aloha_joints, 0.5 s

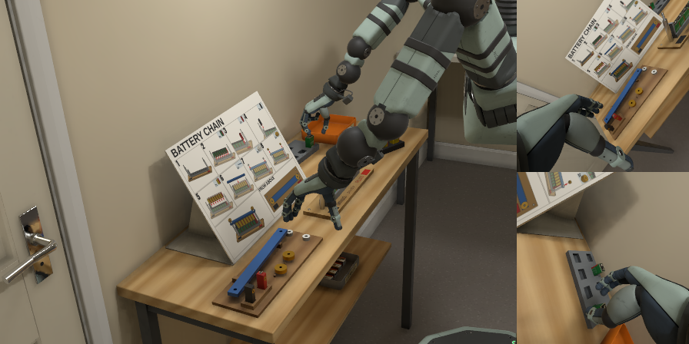R joints 125 42 21 108 17 16 -44, 534 -279 889, 1 -2 -100, 99 14 0, 30, tips 13 18 104, 20 61 105, 5 61 105, -9 34 55. L joints 162 31 -42 117 -26 -14 -61, 411 418 995, 0 0 -100, -94 34 0, 81, tips 13 10 103, 18 -89 104, 3 -89 105, -11 -90 102. Torso joints 745. Base. Camera 204 1479 1623, 26 -86 -43, -97 -25 -7
[2.832, 0.539, -0.741, 2.045, -0.463, -0.242, -1.071, 1.00, 0.013, 0.010, 0.103, 0.018, -0.089, 0.104, 0.003, -0.089, 0.105, -0.011, -0.090, 0.102, 2.184, 0.741, 0.367, 1.879, 0.301, 0.272, -0.775, 0.37, 0.013, 0.018, 0.104, 0.020, 0.061, 0.105, 0.005, 0.061, 0.105, -0.009, 0.034, 0.055, 0.745, 0.000, 0.000, 0.000]

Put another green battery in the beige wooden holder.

[2.833, 0.538, -0.742, 2.046, -0.463, -0.241, -1.072, 1.00, 0.013, 0.010, 0.103, 0.018, -0.089, 0.104, 0.003, -0.089, 0.105, -0.011, -0.090, 0.102, 2.098, 0.637, 0.428, 1.743, 0.568, 0.353, -0.265, 0.37, 0.013, 0.018, 0.104, 0.020, 0.061, 0.105, 0.005, 0.060, 0.105, -0.009, 0.034, 0.055, 0.745, 0.000, 0.000, 0.000]
